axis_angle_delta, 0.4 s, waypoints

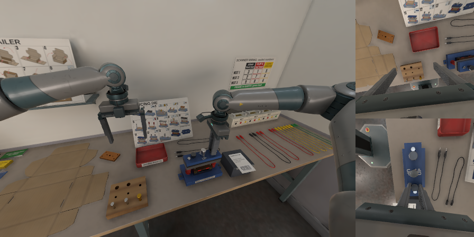R 519 -289 949, 1 0 -100, 99 -13 1, 24. L 586 89 1047, 0 0 -100, 0 -100 0, 128. Base. Camera 144 -23 1376, 84 -20 -50, -24 -97 0

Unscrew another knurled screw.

right position: -0.1 0.0 -0.1; rotation: 0.00 0.00 1.00 62.6; gripper: 0.0
left position: 0.0 0.0 0.0; rotation: -0.70 -0.72 0.00 0.1
base: 0.0 0.0 0.0
